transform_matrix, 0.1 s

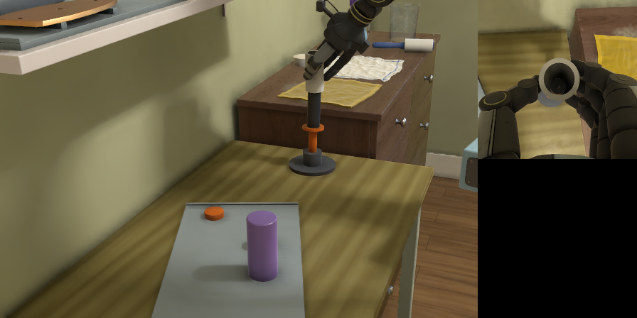R 644 -14 275, 63 1 -78, 7 -100 5, 39, tips 0 -30 175, 30 24 177, 0 32 178, -30 25 176. Camera -156 1271 675, 59 -71 -39, -78 -63 -4
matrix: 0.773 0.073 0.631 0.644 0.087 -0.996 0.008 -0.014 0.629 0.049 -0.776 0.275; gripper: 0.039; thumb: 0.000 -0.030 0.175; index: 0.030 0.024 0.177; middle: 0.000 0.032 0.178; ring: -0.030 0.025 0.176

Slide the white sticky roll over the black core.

matrix: 0.773 0.071 0.630 0.644 0.085 -0.996 0.008 -0.016 0.629 0.047 -0.776 0.269; gripper: 0.024; thumb: 0.000 -0.021 0.172; index: 0.030 0.024 0.176; middle: 0.000 0.020 0.175; ring: -0.030 0.023 0.176
